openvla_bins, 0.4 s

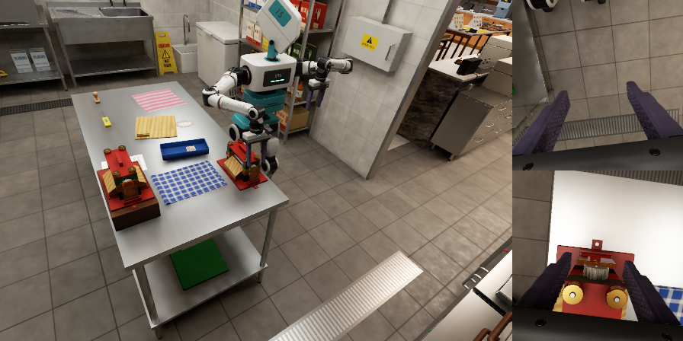R 1 -41 1397, -1 86 50, -85 26 -46, 72. L 346 -391 1696, -10 77 63, 83 -28 48, 80. Base. Camera 1005, 10 -77 -63

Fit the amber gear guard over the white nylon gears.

164 85 118 128 128 128 144 128 128 128 128 128 128 160 128 128 128
